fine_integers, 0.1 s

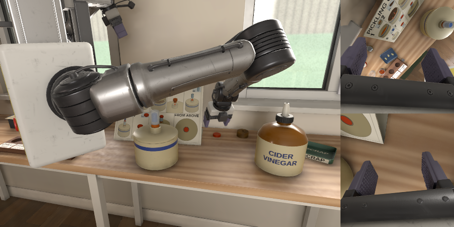R 573 -82 136, 21 46 -86, 90 -43 -1, 75. L 342 293 503, 35 -12 -93, -33 -94 0, 94. Base. Camera -50 -663 466, 53 78 -33, 82 -57 -3
57317,-8237,13634,-23552,-14869,-6264,7549,34196,29331,50338,29815,-5070,5806,9378,0,0,0

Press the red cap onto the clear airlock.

61837,-5135,11643,-24678,-13560,-6510,7549,34204,29366,50356,29809,-5071,5809,9378,-6,7,1
